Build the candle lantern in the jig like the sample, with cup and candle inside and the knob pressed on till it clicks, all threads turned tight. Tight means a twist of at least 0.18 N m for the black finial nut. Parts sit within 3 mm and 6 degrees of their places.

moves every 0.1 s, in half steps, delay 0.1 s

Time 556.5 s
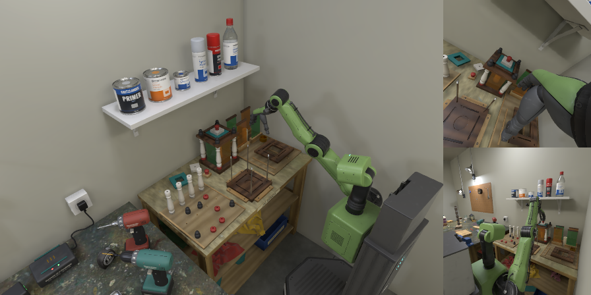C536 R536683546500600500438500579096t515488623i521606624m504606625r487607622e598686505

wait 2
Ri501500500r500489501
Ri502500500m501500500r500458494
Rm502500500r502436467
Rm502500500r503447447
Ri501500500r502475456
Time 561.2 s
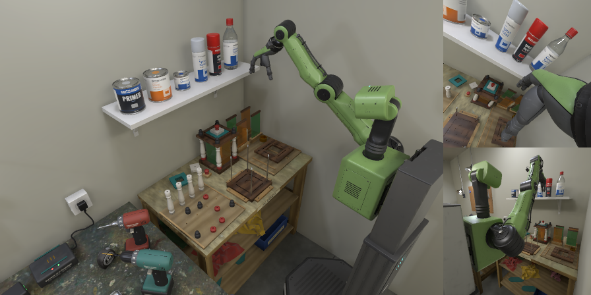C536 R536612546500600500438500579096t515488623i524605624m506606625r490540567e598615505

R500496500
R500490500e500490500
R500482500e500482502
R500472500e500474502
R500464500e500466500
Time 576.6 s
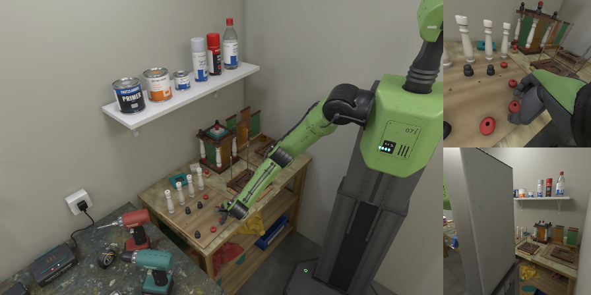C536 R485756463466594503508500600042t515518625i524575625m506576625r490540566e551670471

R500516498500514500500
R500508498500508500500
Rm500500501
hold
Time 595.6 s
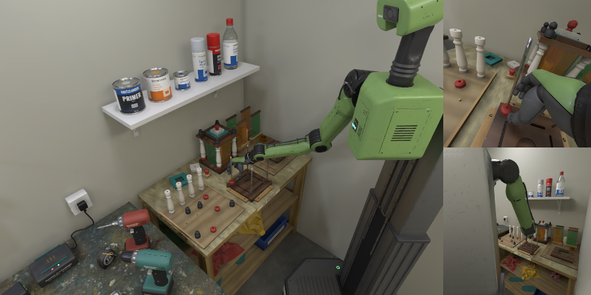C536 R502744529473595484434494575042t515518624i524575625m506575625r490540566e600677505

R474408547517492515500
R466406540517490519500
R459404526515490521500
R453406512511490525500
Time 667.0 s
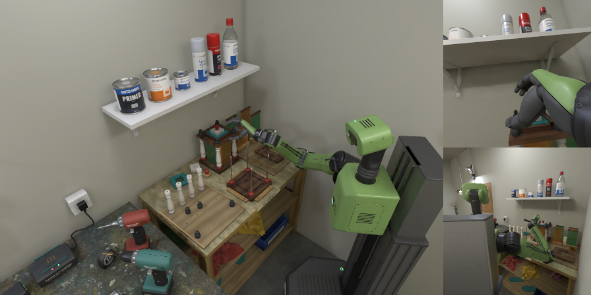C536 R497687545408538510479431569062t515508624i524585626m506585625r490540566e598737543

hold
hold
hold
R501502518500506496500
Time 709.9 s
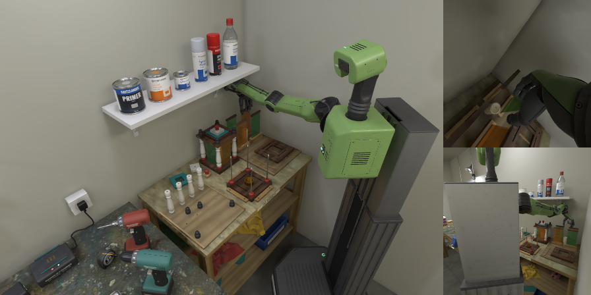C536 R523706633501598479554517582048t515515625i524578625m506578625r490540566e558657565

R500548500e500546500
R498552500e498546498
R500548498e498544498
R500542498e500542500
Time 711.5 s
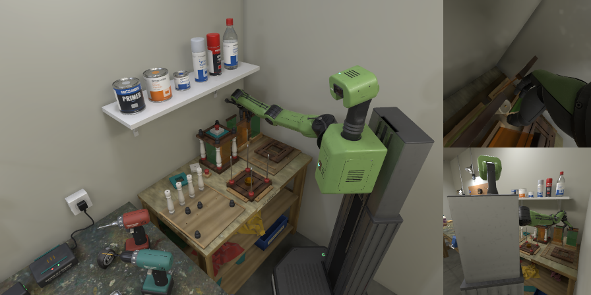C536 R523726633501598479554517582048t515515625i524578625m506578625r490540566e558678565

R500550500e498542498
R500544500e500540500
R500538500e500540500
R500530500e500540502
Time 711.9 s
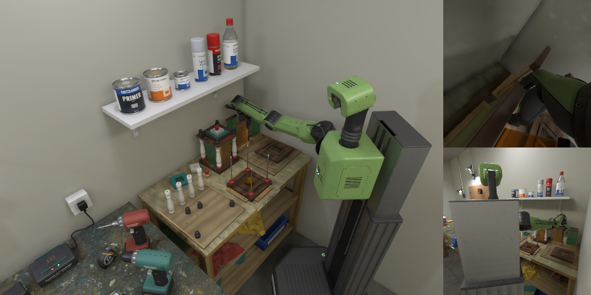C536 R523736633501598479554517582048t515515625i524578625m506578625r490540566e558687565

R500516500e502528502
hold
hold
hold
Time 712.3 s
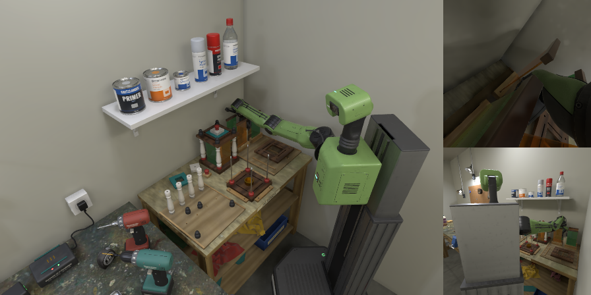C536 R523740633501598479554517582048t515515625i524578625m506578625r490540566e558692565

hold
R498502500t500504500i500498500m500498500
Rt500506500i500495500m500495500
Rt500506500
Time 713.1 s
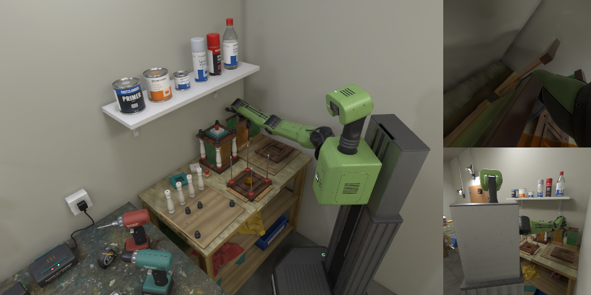C536 R523740633501598479554517582036t515521625i524573625m506572625r490540566e558692565

R500500500500500500500t500500499
Rm500498500
Rt500502499r500499497
Rr500499497
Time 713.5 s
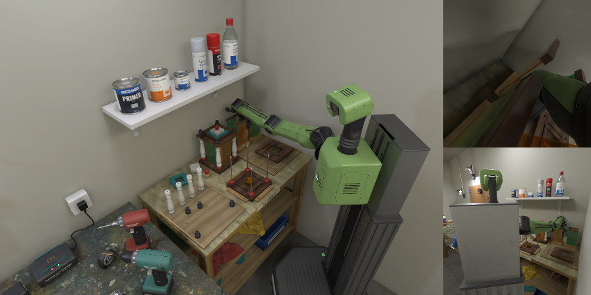C536 R523740633501598479554517582037t515520624i524574625m506570626r490539562e558692565

Rr500499497
Rt500502500i500499500
hold
hold
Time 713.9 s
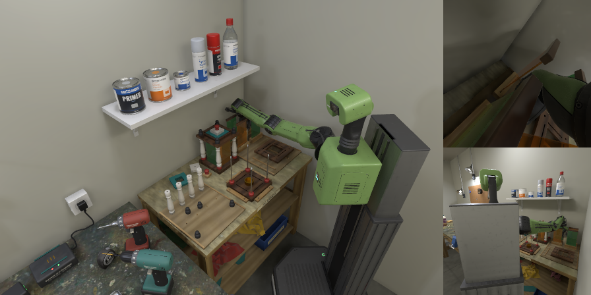C536 R523740633501598479554517582037t515520624i524573625m506570626r490538559e558692565

hold
R500496500
R500486500e500488500
R500472500e500472500
R500460500e500460500
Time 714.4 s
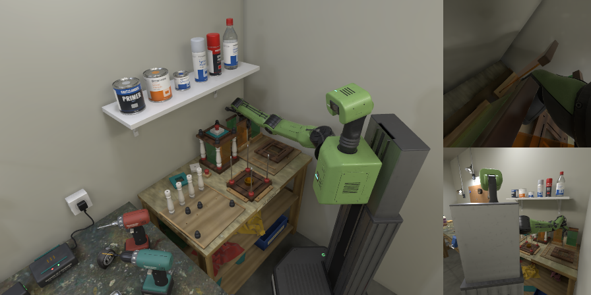C536 R523739633501598479554517582036t515520624i524573625m506570626r490538559e558691565

R500450498e500456500
R500444498e502454502
R500448500e500454502
R500452500e500454500
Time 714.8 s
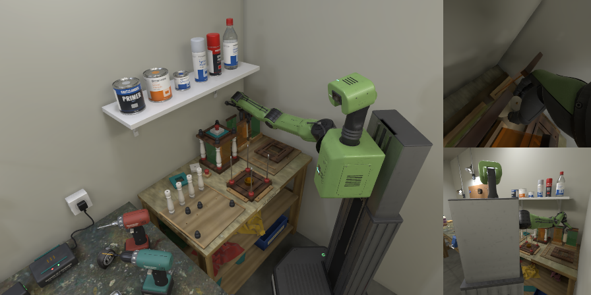C536 R523727633501598479554517582036t515520624i524573625m506570626r490538559e558680566

R500456500e500454500
R500454500e500454500
R500454500e500456500
R500456500e500458500
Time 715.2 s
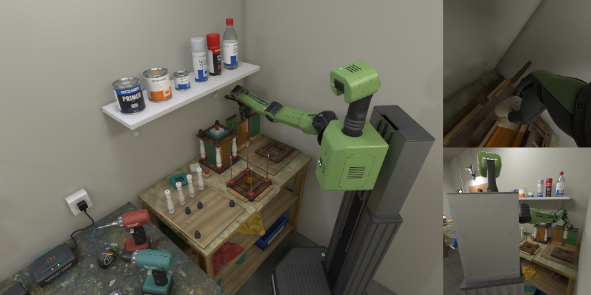C536 R523718633501598479554517582036t515520624i524573625m506570626r490538559e558673566

R500460500e500458500
R500458500e500456500
R500458498e500456500
R500464498e498458498
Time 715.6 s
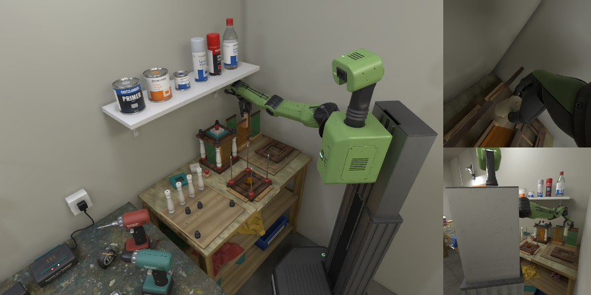C536 R523709633501598479554517582036t515520624i524573625m506570626r490538559e558663566

R500478500e498470498
hold
hold
hold
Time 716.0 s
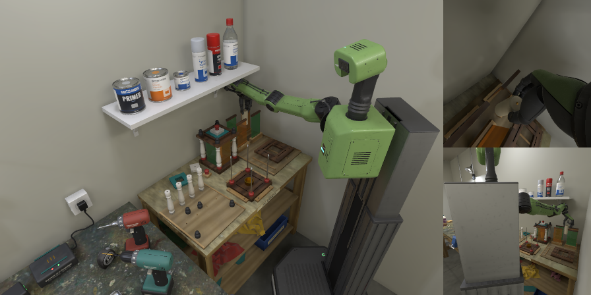C536 R523706633501598479554517582036t515520624i524573625m506570626r490538559e558657565

hold
R500496498t499500500i500498500r500501503
Ri500495500r500502507
Ri500495500
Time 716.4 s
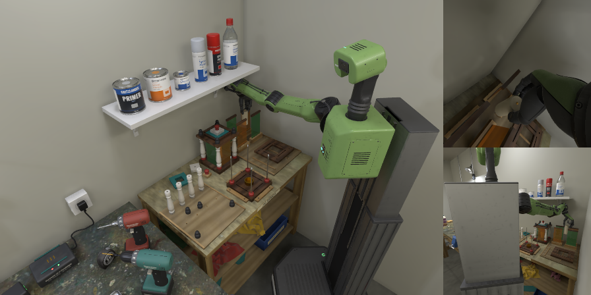C536 R523705633501598479554517582036t515520624i524572625m506570626r490538560e558657565

Rt500501500i500495500
Rt501507499i499498499m500497499
Rt502515498i499496499m500494498r500501498
Rt502518496i499494498m500492497r500499496
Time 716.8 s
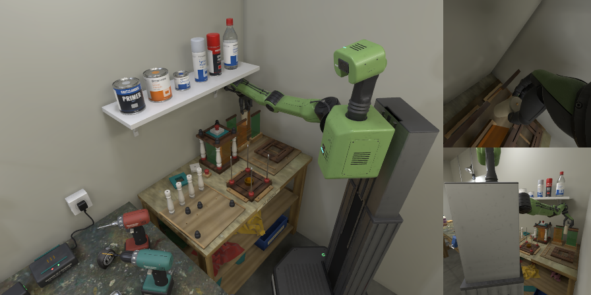C536 R523705633501598479554517582034t515520624i524569626m506569625r490540566e558657565

Ri499493498
Ri499492498r500499497
Rt501515497r500499497
Rr500499497
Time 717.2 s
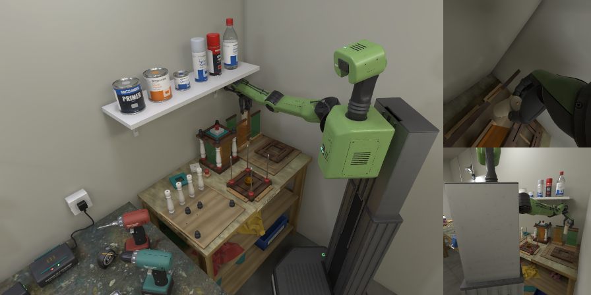C536 R523705633501598479554517582032t515522624i524570625m507569625r490539562e558657565

hold
hold
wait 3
R500508498506498496500
R500512494514494491500
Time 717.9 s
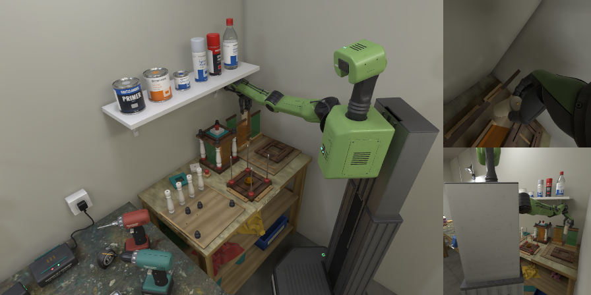C536 R523705633501598480554517582033t515522624i524570625m507569625r490538559e558658565

R496506490521486487500
R489492485525478487500
R479478473525468487500
R468466462521460489500
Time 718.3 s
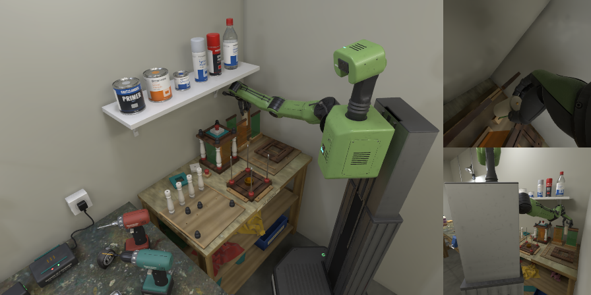C536 R522706632510599494547501588033t515522624i524570625m507569625r490538559e563667565

R457468448518454491500
R449474438514452493500
R444478429510452496500
R442476425510452500500
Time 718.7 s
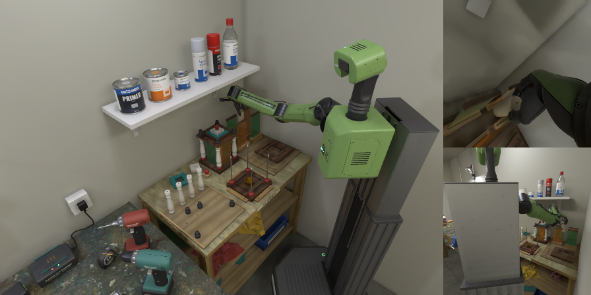C536 R513700621516598514512484598033t515522624i524570625m507569625r490538559e570676564

R442470419510452502500
R446464415510452502500
R453452410510454502500
R463440406512454501500
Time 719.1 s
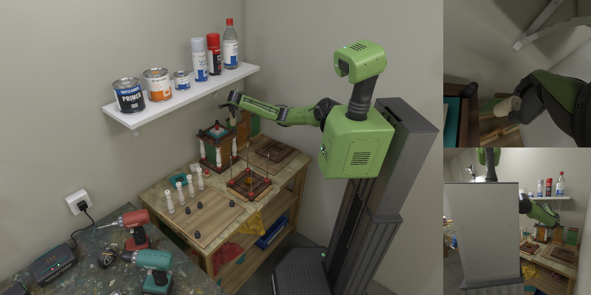C536 R503694606510596525481478596033t515522624i524570625m507569625r490538559e572679563

R473440399510456500500
R483450393508458498500
R490468386504458494500
R494490384502460492500
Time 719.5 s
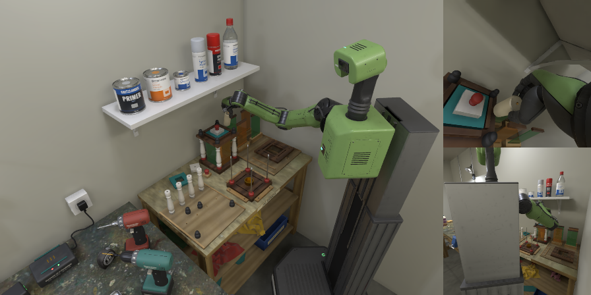C536 R496683586501594534452470583033t515522624i524570625m507569625r490538559e571683560

R498516386498462490500
R500536388494464490500
R499544390490466491500
R495544390488466495500
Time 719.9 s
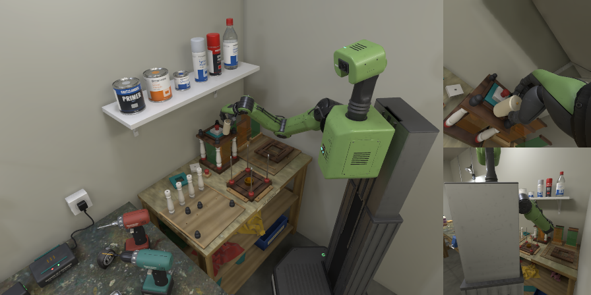C536 R496685562497594533429475565033t515522624i524570625m507569625r490538559e568692551

R489540392486468499500
R487534397484472503500
R490524416486478505500
R493514440490484504500
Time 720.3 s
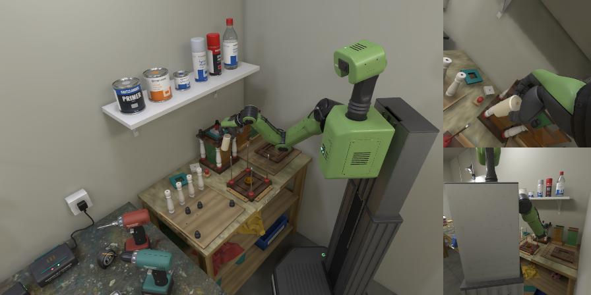C536 R494694537491597521414481548033t515522624i524570625m507569625r490538559e567704534

R494506468
R497502488
R498500498498500500500
hold
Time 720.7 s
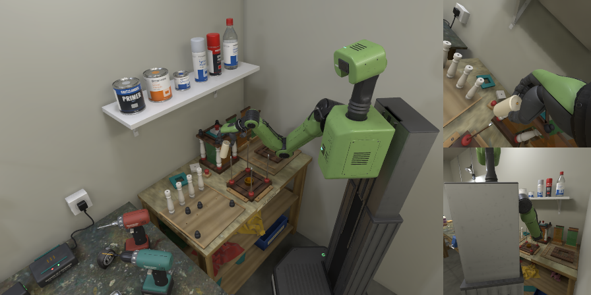C536 R493695531488598518412481544033t515522624i524570625m507569625r490538559e567706531

hold
hold
B500500495
B500500481
R502500500 B500500463
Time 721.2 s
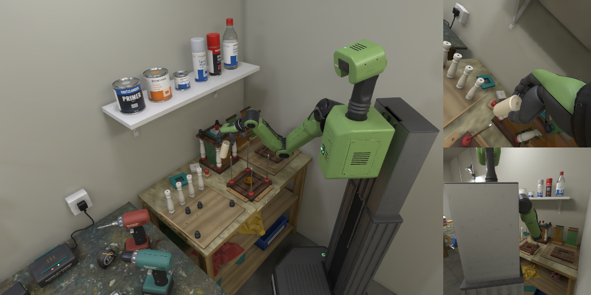C536 R493695532488598517412482545033t515522624i524570625m507569625r490538559e568706532

R504500502500500500500 B500500450
B500500450
B500500462
B500500481
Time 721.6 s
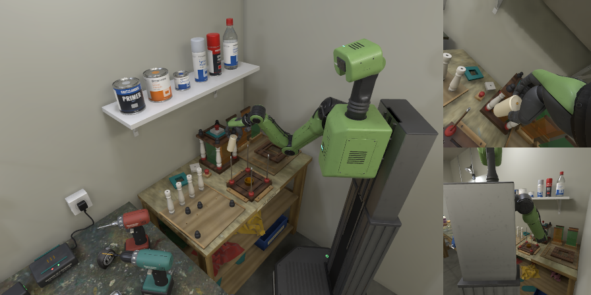C536 R504695547491598519418482555033t515522624i524570625m507569625r490538559e577706537

hold
R496498498
hold
R500500500
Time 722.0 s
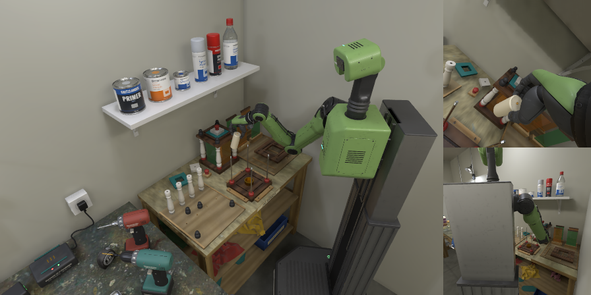C536 R507695551491598519420482558033t515522624i524570625m507569625r490538559e580706538

hold
hold
hold
R504514492498498496500
R509532482496494492500
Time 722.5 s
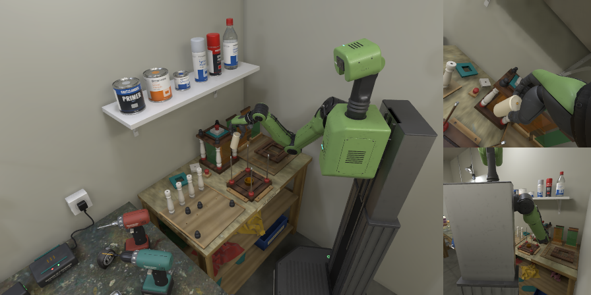C536 R507695550491598519420482557033t515522624i524570625m507569625r490538559e580706538

R518556465493492488500
R526572455491488484500
R531580444489486481500
R533580440487486481500
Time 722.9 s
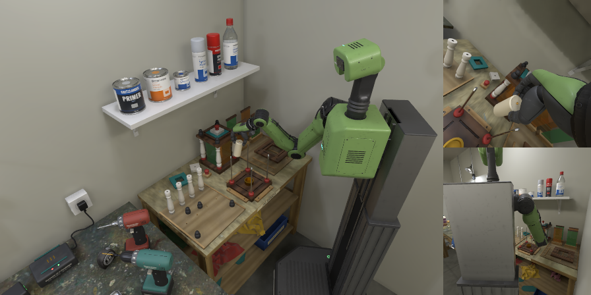C536 R511706544498599514416491553033t515522624i524570625m507569625r490538559e585711532

R535578438487486483500
R537570440487486487500
R532552450489488489500
R522534467494492492500
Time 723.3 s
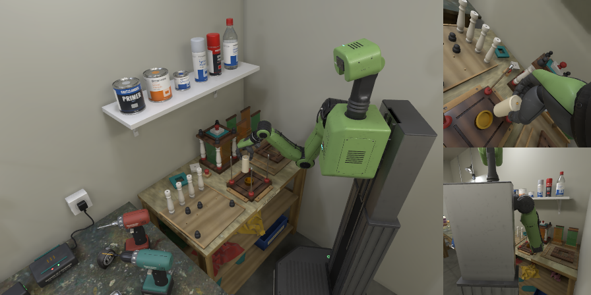C536 R519722531510599506411506544033t515522624i524570625m507569625r490538559e594717521

R511518481496496496500
hold
hold
hold
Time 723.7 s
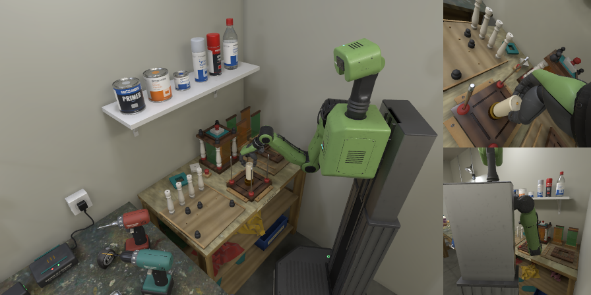C536 R522727526513599503409511541033t515522624i524570625m507569625r490538559e597719517

hold
R498508498504488498500
R496516494508476496500
R496520492510472496500
R496518494510472498500
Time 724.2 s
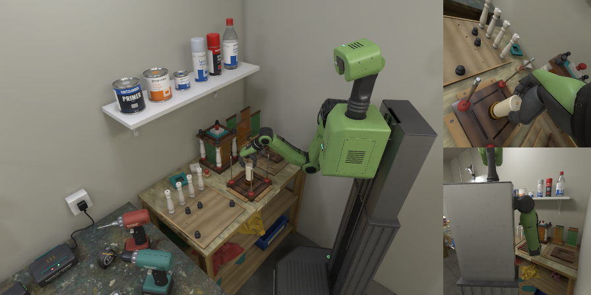C536 R521729526514599508406511531033t515522624i524570625m507569625r490538559e598719516

R498514496508482498500
R498508498502492500500
R498506498500498500500
R500504498
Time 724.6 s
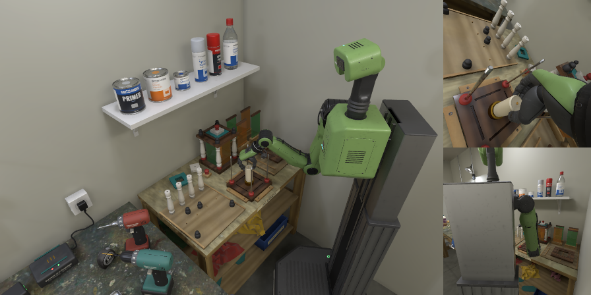C536 R521732526514598514403511521033t515522624i524570625m507569625r490538559e599720514

R500502496500498500500
R498500494500496500500
R498502494
R498502498500500500500
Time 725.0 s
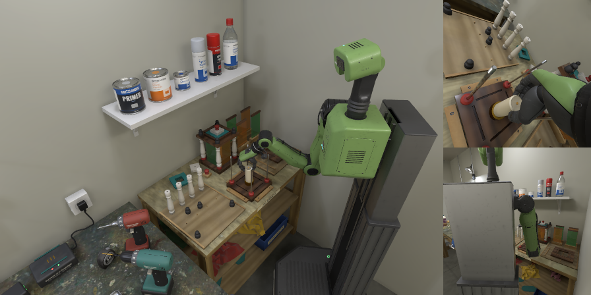C536 R521732525514598514403512519033t515522624i524570625m507569625r490538559e599720513

R502502504496510502500
R504502510492522504500
R505504512490526506500
R505504512492524504500
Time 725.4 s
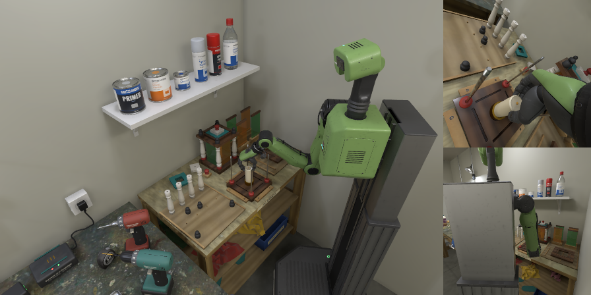C536 R521733526513599509405510529033t515522624i524570625m507569625r490538559e600720514

R504502506494516502500
R502500502
hold
hold
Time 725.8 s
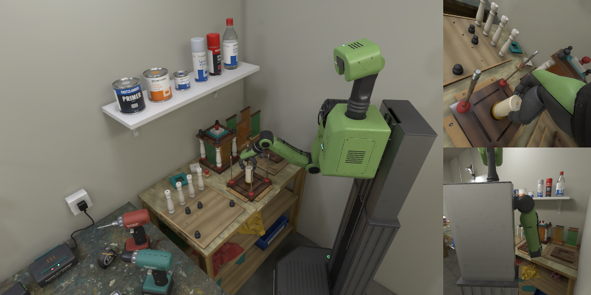C536 R522733527512599505408510537033t515522624i524570625m507569625r490538559e602720516

R500508500
R500514500500498500500
R500518500
R500516500
R500510500
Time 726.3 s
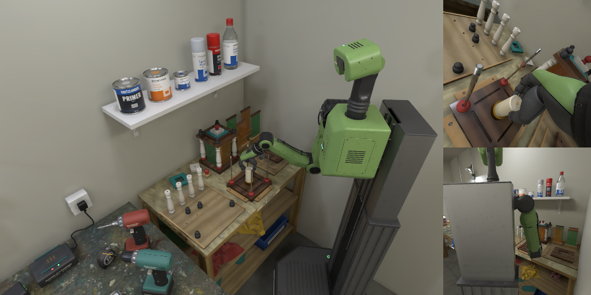C536 R521736527512599505407510536033t515522624i524570625m507569625r490538559e603720515

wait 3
R500502500
hold
hold
Rt500508499i499496499m500496499
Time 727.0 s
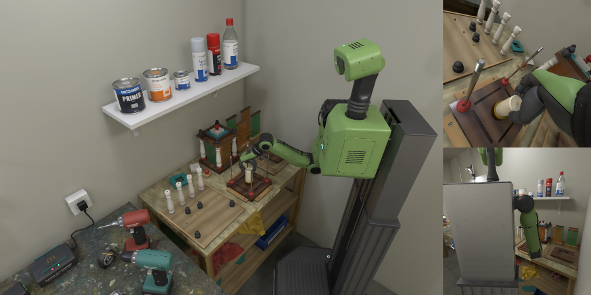C536 R521737527512599505407510536032t515521624i524569625m507568625r490538559e603720515

Rt500501500i500499500m500499500
Rt500499500i500502500m500502500
Rt500498500i500503500m500503500
Rt500497500i500504500m500504500
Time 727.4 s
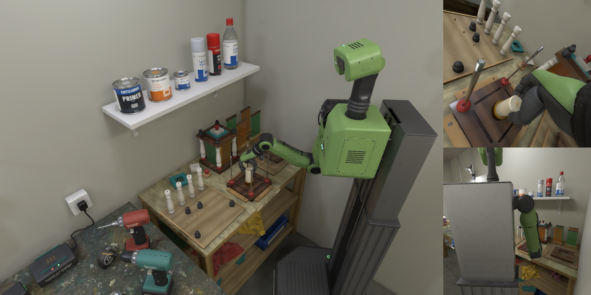C536 R521737527512599505407510536036t515519625i524571625m507570625r490538559e603720515

Rt500494500i500507500m500508500r500500502
Rt500496500r500501504
Rt500498500r500501505
Rr500501504
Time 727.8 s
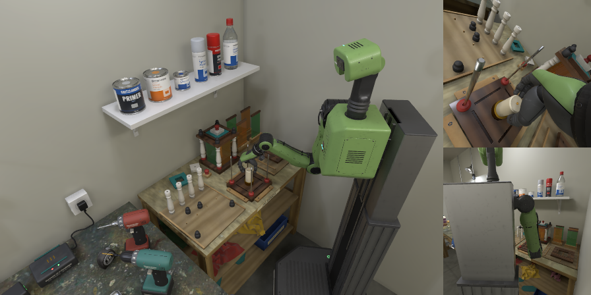C536 R521737527512599505407510536048t515515625i524577625m507577625r490539562e604720515

Rr500501503
Rr500501502
hold
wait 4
R500490500
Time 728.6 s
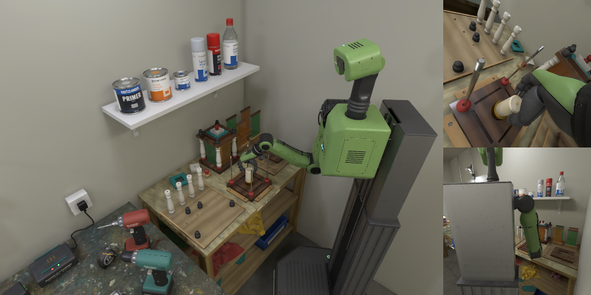C536 R521737527512599505407510536048t515515625i524578625m507578625r490540566e604720515

R500478500
R500468500
R500466500500502500500
R500466500
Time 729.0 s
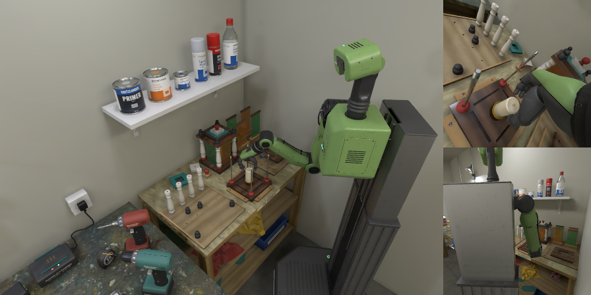C536 R521732527512599505407510537048t515515625i524578625m507578625r490540566e602720516

R500470500500502500500
R500480500
hold
hold
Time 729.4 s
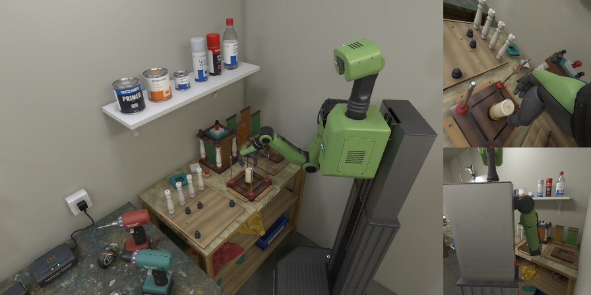C536 R521727527512599505408509538048t515515625i524578625m507578625r490540566e598719517

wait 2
R494484504500502500500t500504500i500497500m500497500
R483468511500504502500t501505500i500498500m499498500
R459454518500508506500t500504500i500497500m500497500
R439450521498510510500t500507499i500497500m500497500
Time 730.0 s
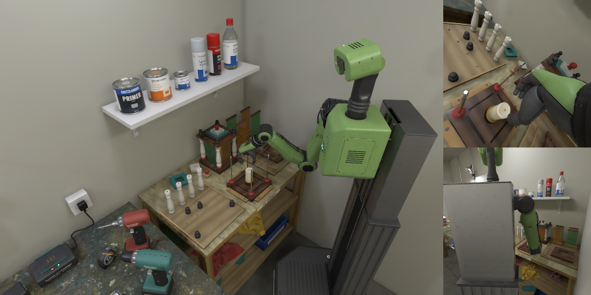C536 R519723528511599505409508540043t515518625i524576625m506576625r490540566e595718518

R420452508495508512500t500500499i499500500m500500501
R411464486489504513500t500499500i500499500m500500501
R408476463482498509500i500501500m500501500
R409486448482494507500
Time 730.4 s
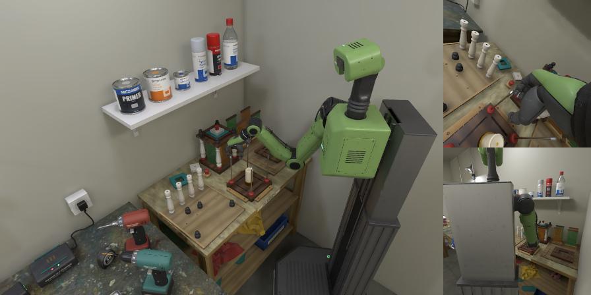C536 R502714528504600499410504544040t515520624i523575625m506575626r490540566e579714518

R405494451486488507500
R402500463494484506500
R397504477500482504500
R395508487504480504500
